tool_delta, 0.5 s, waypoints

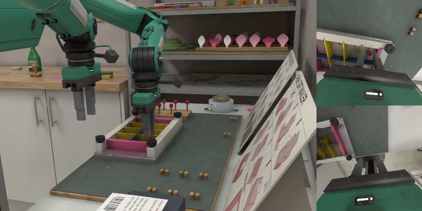R -189 233 846, 0 100 1, -31 1 -95, 40. L -39 331 975, 2 100 0, -32 1 -95, 26. Base. Camera 1231, -1 25 97, 100 4 0

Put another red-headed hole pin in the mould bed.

R499508499500500500500 L470419469500500543500 B500500500
